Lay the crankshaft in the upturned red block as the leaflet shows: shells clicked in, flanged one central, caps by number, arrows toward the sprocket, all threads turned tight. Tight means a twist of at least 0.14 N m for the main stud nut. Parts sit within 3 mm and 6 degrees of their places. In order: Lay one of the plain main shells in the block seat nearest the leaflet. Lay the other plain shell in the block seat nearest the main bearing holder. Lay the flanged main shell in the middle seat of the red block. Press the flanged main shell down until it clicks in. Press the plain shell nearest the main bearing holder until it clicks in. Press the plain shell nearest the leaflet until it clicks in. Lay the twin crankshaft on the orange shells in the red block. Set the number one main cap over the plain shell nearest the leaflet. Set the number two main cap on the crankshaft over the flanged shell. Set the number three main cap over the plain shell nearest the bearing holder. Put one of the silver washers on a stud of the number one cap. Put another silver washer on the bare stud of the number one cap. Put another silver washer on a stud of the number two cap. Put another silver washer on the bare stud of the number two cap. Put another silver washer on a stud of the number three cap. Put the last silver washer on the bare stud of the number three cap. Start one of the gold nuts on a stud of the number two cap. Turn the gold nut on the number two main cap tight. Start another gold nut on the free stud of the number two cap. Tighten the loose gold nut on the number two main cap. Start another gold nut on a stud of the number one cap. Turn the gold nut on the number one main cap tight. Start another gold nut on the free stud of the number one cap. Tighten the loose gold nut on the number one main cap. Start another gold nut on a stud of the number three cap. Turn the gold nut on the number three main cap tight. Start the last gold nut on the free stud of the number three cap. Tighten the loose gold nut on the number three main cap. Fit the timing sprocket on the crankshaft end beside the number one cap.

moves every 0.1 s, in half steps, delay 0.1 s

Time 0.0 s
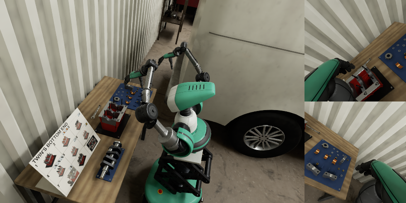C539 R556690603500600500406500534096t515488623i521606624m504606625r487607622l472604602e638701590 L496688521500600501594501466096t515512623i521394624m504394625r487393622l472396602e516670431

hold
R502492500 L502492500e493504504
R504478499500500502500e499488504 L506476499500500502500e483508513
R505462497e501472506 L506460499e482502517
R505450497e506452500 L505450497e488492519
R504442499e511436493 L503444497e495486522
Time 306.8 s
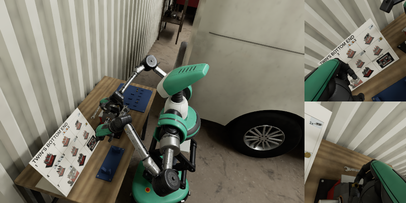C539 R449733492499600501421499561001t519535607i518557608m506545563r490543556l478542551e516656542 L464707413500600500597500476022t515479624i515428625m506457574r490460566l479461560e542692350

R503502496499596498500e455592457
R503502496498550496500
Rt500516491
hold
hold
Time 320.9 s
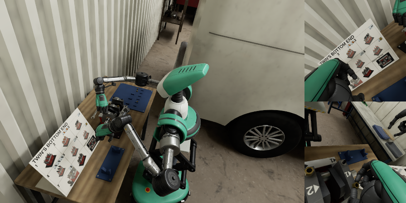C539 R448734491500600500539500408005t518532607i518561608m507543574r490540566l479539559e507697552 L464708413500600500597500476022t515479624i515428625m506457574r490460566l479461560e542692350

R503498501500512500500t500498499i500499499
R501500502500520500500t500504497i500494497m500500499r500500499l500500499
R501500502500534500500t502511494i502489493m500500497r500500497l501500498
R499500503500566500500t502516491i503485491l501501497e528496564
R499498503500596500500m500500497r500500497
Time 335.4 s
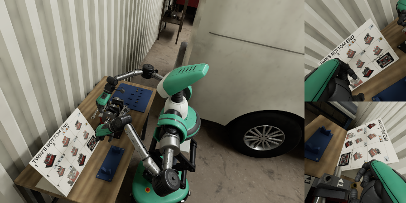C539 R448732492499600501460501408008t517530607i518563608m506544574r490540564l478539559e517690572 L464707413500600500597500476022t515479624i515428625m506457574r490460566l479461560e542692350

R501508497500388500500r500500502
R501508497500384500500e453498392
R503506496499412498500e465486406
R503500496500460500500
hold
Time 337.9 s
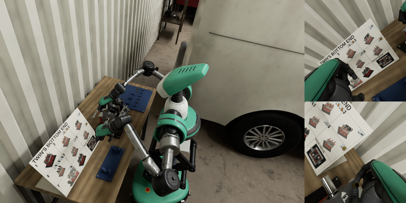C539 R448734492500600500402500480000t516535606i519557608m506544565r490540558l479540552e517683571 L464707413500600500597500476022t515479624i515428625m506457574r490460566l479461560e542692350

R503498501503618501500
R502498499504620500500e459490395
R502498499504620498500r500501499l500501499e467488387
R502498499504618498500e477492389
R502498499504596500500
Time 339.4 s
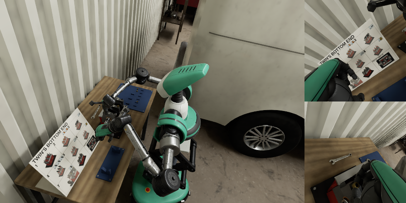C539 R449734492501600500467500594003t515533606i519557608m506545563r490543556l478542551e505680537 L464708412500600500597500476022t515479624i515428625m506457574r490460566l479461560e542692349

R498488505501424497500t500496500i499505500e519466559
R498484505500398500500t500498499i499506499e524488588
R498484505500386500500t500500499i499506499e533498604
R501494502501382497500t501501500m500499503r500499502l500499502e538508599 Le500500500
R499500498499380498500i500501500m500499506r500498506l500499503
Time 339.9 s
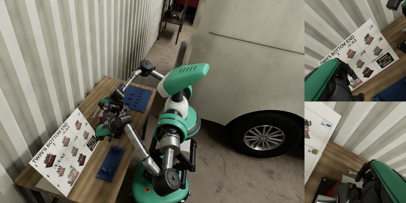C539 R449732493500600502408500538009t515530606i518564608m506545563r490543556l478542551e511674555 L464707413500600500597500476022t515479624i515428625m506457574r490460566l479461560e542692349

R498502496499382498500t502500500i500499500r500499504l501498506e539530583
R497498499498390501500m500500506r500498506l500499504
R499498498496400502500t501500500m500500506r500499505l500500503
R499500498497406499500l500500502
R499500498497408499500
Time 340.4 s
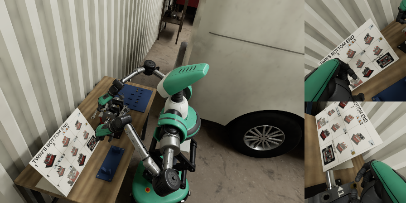C539 R448732492499600503419501441008t517530606i518564608m506544572r490541564l478540557e519682573 L464707413500600500597500476022t515479624i515428625m506457574r490460566l479461560e542692349

R498500496497408499500r500500501
R498500496497400499500m500500501l500500501e469568462
R501504497499392498500
R501510497499388498500r500500501
R500506496499386498500l501499501e453496392
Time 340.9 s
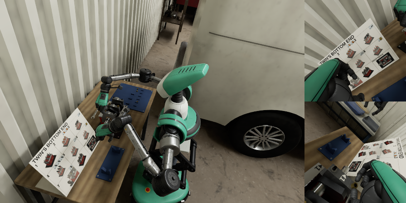C539 R448733492499600501500501400008t517531606i518564608m506543574r490541565l478540558e513696566 L464708413499600500597500476022t515479624i515428625m506457574r490460566l479461560e542692349

R503504496499422498500
R503498496500468500500
R503500501
hold
hold
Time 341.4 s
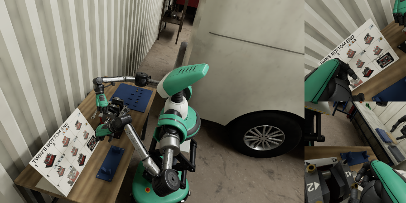C539 R448733491499600499545500411008t517530606i518564608m506543574r490540566l479539559e506696550 L464707413500600500597500476022t515479624i515428625m506457574r490460566l479461560e542692349

hold
R499500498501506497500
R500502500501520497500
R499502503500558500500
R499500503501588502500e538500590
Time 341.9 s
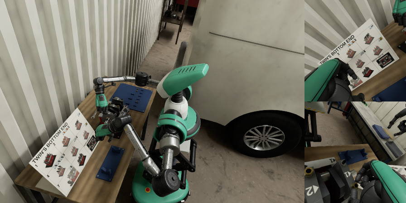C539 R448734491500600500534500406008t517530606i518564608m506543574r490541566l479539559e507696552 L464708412500600500597500476022t515479624i515428625m506457574r490460566l479461560e542692350

R503498501498566501500
hold
hold
hold
hold
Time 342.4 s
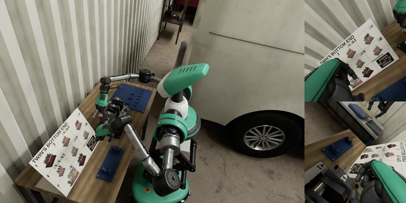C539 R448734491500600500497500400008t517530606i518564608m506543574r490540566l479539559e512696564 L464707413500600500597500476022t515479624i515428625m506457574r490460566l479461560e542692349

hold
R502498504
hold
hold
hold
R500500500500504500500t500505500i501495500
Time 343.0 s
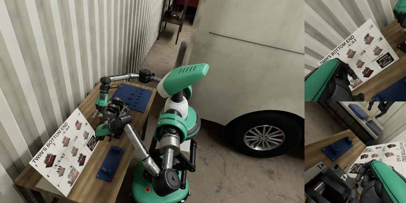C539 R448734492500600500497500400008t517530606i518564608m506543574r490540566l479539559e512696565 L464708413500600500597500476022t515479624i515428625m506457574r490460566l479461560e542692349

R498500501500506500500
R499500503500508500500i500495500
R500498500500514500500t500497500i500495500
R500498500500524500500t500500498i500497498
R500500500500534500500t501508495i502491494m500500497r500500497l500500498
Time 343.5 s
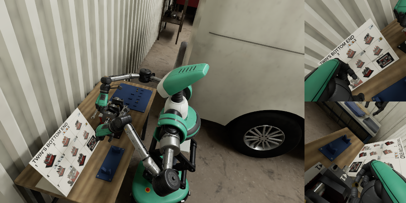C539 R448734492500600500490500401003t517533607i518559608m506543574r490541566l479539559e513696566 L464707413500600500597500476022t515479624i515428625m506457574r490460566l479461560e542692349

R502500504501558502500t502515492i503487491e521476534
R502498504501582502500t502515493i503486491m500500497r500500497l501500497
R502498504500592500500t502516492i504484491m500500497r500500497
R504498503500594500500i503484491m500500497r500500497l501501498
R503498501501594502500m500500497r500500497l500500498
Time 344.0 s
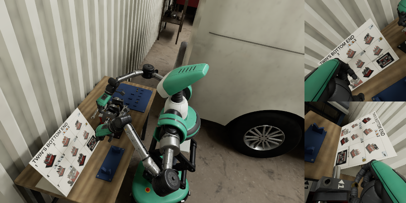C539 R448734492500600501435501424001t518534606i518558608m507544571r490540563l479539556e518690574 L464707413500600500597500476022t515479624i515428625m506457574r490460566l479461560e542692349

R503500501501598502500i503484489m500500497r500500497l500500498
R504500500500604500500
R504500498500612500500m500500497r500501497l500501498
R504500498502616499500
R501500497503618501500m500500497l500501498e457484401
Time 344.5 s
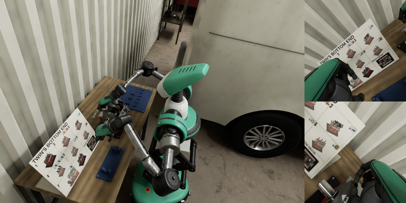C539 R448734493500600500401500510001t518534606i520558608m507544566r490540559l479540554e514682566 L464707413500600500597500476022t515479624i515428625m506457574r490460566l479461560e542692350

R501500497503618501500m500501498r499501498
R501500497502618499500e470494390
R501500497501616497500e479496390
R499498498502578499500i502484490m500501499r500502499l500501499
R499498498502532499500
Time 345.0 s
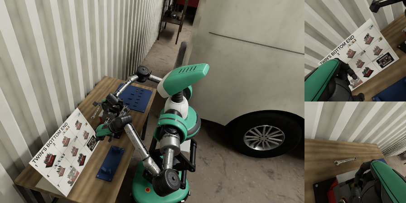C539 R450734492500600500454500589002t518534606i520557608m507545563r490542556l478541552e506680539 L464707413499600500597500476022t515479624i515428625m506457574r490460566l479461560e542692349

hold
hold
R500498500499498498500t502514492i503486491
R498498501499496498500t501506497i501494497
R498498501500492500500t500499500i500501500
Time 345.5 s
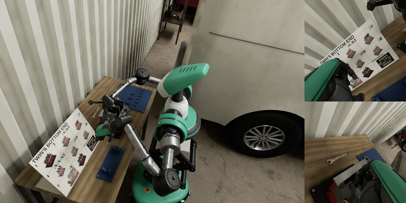C539 R450734492500600500476500597002t517534606i518558609m507545562r490543556l478542551e505680535 L464708413500600500597500476022t515479624i515428625m506457574r490460566l479461560e542692349

R498498501500490500500
R501498502500488500500t500498500i500502500
R501496502500482500500t500497500i500502499e504482514
R499494503499446498500t500496500i500504500e515460541
R497492504499406498500
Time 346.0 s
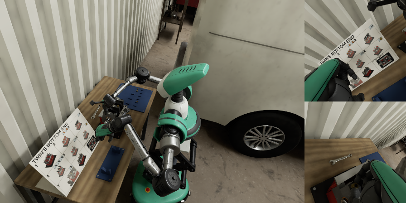C539 R449733492500600501466499594006t518532607i518560608m507545562r490543556l478542551e506678538 L464708413500600500597500476022t515479624i515428625m506457574r490460566l479461560e542692349

R499492503499386498500t500500499i500503500m500499505r500499502l500499501
R500498500499382498500t500501500m500498507r500498506l501498505
R500500500497382499500t500502500m500499508r500498504l500499504
R499500498497384499500t500501500m500500506r500498506l501499506
R497500499498390501500m500500505r500499505e536526571
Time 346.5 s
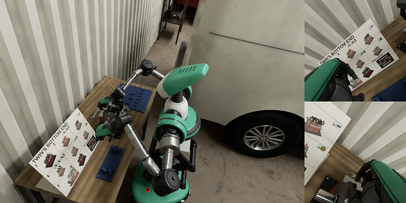C539 R449732492501600501402501521009t518530607i518564608m507544569r490541560l478540554e514676562 L464707413499600500597500476022t515479624i515428625m506457574r490460566l479461560e542693350

R497500499498398501500r500499505l501499504
R499502498497404499500r500500502l500500502
R499510498497408499500r500500501l500500501
R496510500497416499500
R496506500497448499500
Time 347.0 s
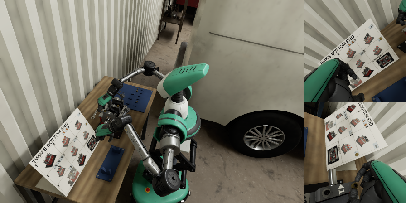C539 R448733492500600502427501432008t518531606i518564608m507544574r490540565l479539559e519685574 L464707413500600500597500476022t515479624i515428625m506457574r490460566l479461560e542692349

R499502498497480499500
hold
hold
hold
hold
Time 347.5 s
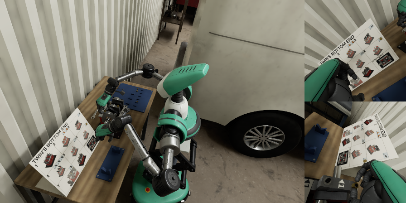C539 R448734492500600501445500417008t518531606i518564608m507544574r490540566l479539559e518690573 L464707413500600500597500476022t515479624i515428625m506457574r490460566l479461560e542692349

hold
R500500500
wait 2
R502500499498502501500t500505500i500495500
R502500499498506501500
R502500499500508500500i500494500
R500500500500514500500t500498500i501494500
R500500500500526500500t501502498i501496497e507478506
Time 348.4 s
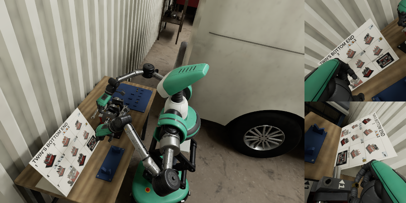C539 R448734492499600500442500419003t517533607i518559609m507544574r490540566l479539559e518689574 L464707413500600500597500476022t515479624i515428625m506457574r490460566l479461560e542692350

R500500500500536500500t502512493i503488492m500500498r500500498l500500498
R501500502500548500500t503522487i504482486m500500497r500500497
R503498501501560502500t503523486i503480485m500500497l501500497
R504498498501564502500t503524485i502478484m500500497r500500497
R502498499500564500500t504524485m500500497r500500497l501501498
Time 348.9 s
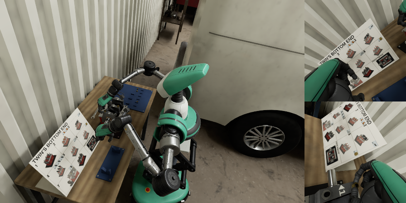C539 R448734492499600500415499447001t517534606i520557608m507544571r490540563l479539557e519683574 L464708413500600500597500476022t515479624i515428625m506457574r490460566l479461560e542692349

R503498501500564500500m500500497l501501498e486472471
R503500501500566500500t505524484m500500497r500500497l500500498
R503500501502566499500i505477482m500500497l500500498
R503500501502564499500
R503500501500564500500m500500497r500501498l500501498e475490448
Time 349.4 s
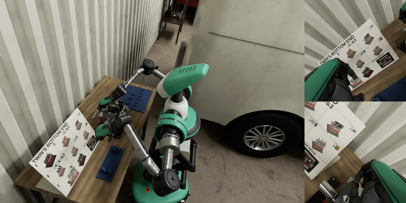C539 R448734492499600500400499505001t516534607i519558609m507544567r490540559l479540554e515677566 L464708413500600500597500476022t515479624i515428625m506457574r490460566l479461560e542692349

R503500501500560500500
R503500501501538497500
R503500501501514497500m500501499r499501499l500501499
hold
hold
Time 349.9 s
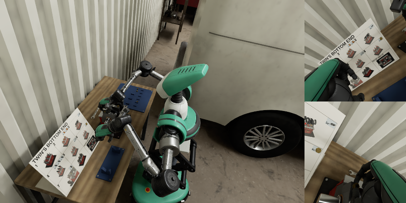C539 R448734492499600501410499544001t513535607i519558609m507544564r490541557l479541552e511676556 L464708412500600500597500476022t515479624i515428625m506457574r490460566l479461560e541693350

R501498502500500500500t509524483r500501499
hold
hold
hold
R501500502500500500500
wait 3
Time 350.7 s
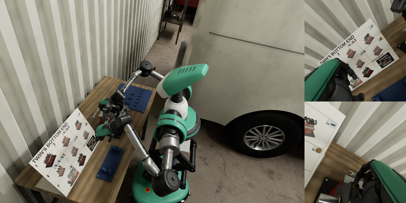C539 R448734492498600501410498543002t514534607i519558609m507545563r490542556l478542551e511676557 L464708413500600500597500476022t515479624i515428625m506457574r490460566l479461560e541693350

Rt509524485i504478483r500501500
R501500502499504498500t505512493i502488493
R504500503t500499500i500499500r500499500
Ri499501500r500499500
Rt499498500i498502500
Rt499498500i499503500
R500498500t500496500i500504500
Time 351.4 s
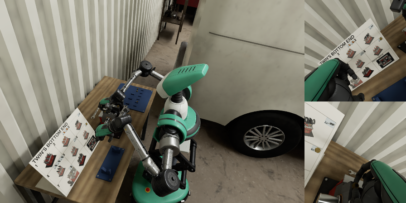C539 R449734492499600500411499545003t514533607i519559609m507545563r490542556l478542551e511676557 L464708413500600500597500476022t515479624i515428625m506457574r490460566l479461560e541693350

Rt502497500i499505499m500499504r500498502l500499503
Rt503499500i499503499m500498507r500499506
Rm500498507r500499506l501498506
Rt502501500m500500506
Ri500499500m500501504r500500502l500500503
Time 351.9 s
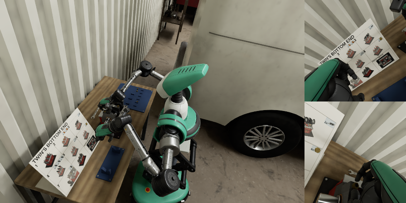C539 R449734492499600500411499545009t516530607i518564608m507543568r490540560l478541554e511676557 L464708413500600500597500476022t515479624i515428625m506457574r490460566l479461560e541693350

Rm500501503r500500502l500500502
R500494500t501498500i500501500r500500502
R501478502r500500502
R505460511500498500500r500500502l500500501
R517460541500490500500
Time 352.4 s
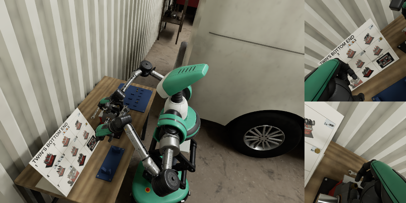C539 R449732492499600500411499545010t518529607i518564608m507544574r490540565l479539559e511675557 L464708413500600500597500476022t515479624i515428625m506457574r490460566l479461560e541693350

R531470574502482499500
R540478598499476498500e568496603
R544486612499472498500e589504613
R547490617499472498500e602516609
R546488616500472500500
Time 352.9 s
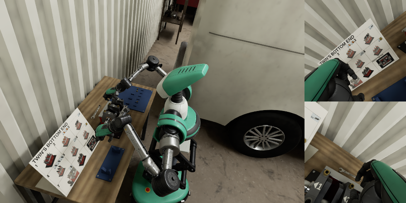C539 R457724513499600501404499529010t518529607i518565608m507544574r490540566l478540559e526674579 L464708413500600500597500476022t515479624i515428625m506457574r490460566l479461560e541693350

R548490615502472499500
R546494616501472497500
R544504616499470498500
R544514616499470498500
R545526614500470500500
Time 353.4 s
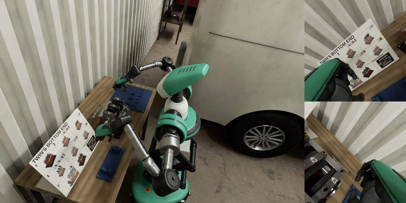C539 R469723545499600501400499502010t518529607i518565608m507544574r490540566l478540559e559684600 L464708413500600500597500476022t515479624i515428625m506457574r490460566l479461560e542692349

R544536612500470500500
R542546608502472499500
R541552605502472499500
R541556605500470500500
R541556605500470500500
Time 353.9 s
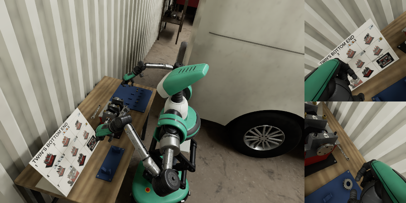C539 R480732572499600501403499477010t518529607i518565608m507544574r490540566l478540559e586694603 L464707413500600500597500476022t515479624i515428625m506457574r490460566l479461560e542692349

R541556605502470499500e530514493
R541556605502470499500e515512495
R541556607501472497500e503508496
R541554607502472499500e489500501
R542556604502470499500e478498504
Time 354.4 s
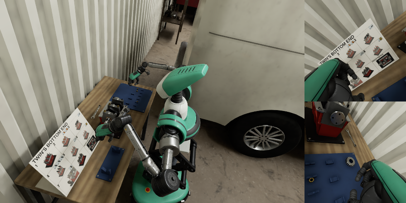C539 R493749604500600500414500449010t518529607i518565608m507544574r490540566l478540559e593697601 L464707413500600500597500476022t515479624i515428625m506457574r490460566l479461560e541693350

R541558600502470499500
R534564586502476499500
R524564566502482499500
R513556538502490499500
R507546514
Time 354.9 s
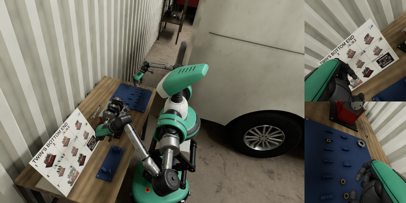C539 R502766628500600500428500430010t518529607i518565608m507544574r490540566l478540559e584697603 L464707413500600500597500476022t515479624i515428625m506457574r490460566l479461560e541693350

R502526504
hold
hold
R498516501501498502500
R495530503
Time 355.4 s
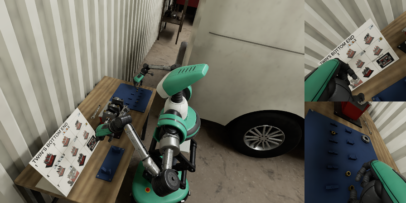C539 R503772630500600500429500429010t518529607i518565608m507544574r490540566l478540559e581698603 L464707413500600500597500476022t515479624i515428625m506457574r490460566l479461560e541693350

R495534503500498500500
R498528501e480498500
R500516500e489496501
hold
Ri499501500
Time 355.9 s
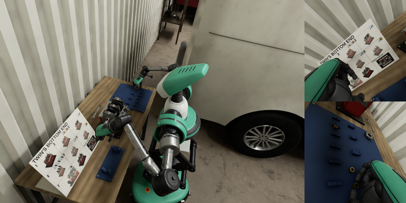C539 R502779630499600500430500428010t518529607i518565607m507544574r490540566l478540559e576698603 L464707413500600500597500476022t515479624i515428625m506457574r490460566l479461560e541692350

hold
Rt500503500i500498501
Rt500505500i501496501
hold
Ri501495500
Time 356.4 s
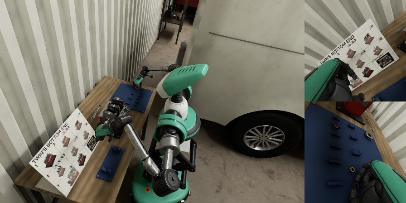C539 R502779630499600501430500428006t518532607i518562608m507544574r490540566l478540559e576698603 L464707412500600500597500476022t515479624i515428625m506457574r490460566l479461560e541693350

Rt500502500i500495500
hold
Rt500499499i499500500
Rt500501498i500498499m500500498r500500498l501500498
R501500502t501503498i501497498m500500497r500500497
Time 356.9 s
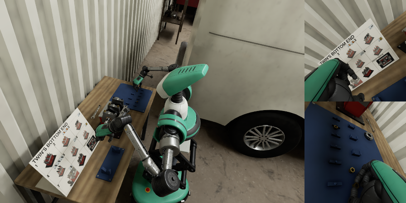C539 R502779630499600501431500428003t518533606i518559607m507544574r490540566l478540559e576698603 L464708412500600500597500476022t515479624i515428625m506457574r490460566l479461560e541693350

R501488502t501504498i501496498m500500497l501500497
R500472500t500504499m500500497r500500497
R499452494500498500500i501496499m500500497r500500497l500500498
R497438484502494499500m500500497r500500497l500500498
R489432459502486499500m500500497r500500497l500500498
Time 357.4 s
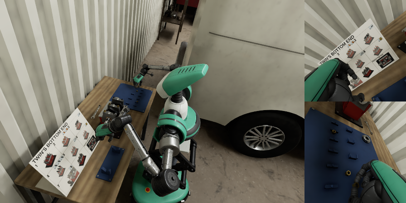C539 R502773630499600501431500428002t518534606i519558607m507544569r490540562l479540556e579698603 L464707413500600500597500476022t515479624i515428625m506457574r490460566l479461560e541693350

R482432433500476500500t500504498i500495498m500500497r500500497l500501498
R476436412500466500500
R472440398499460498500m500500497r500501498l500501498
R471440392497458499500
R471440392497458499500
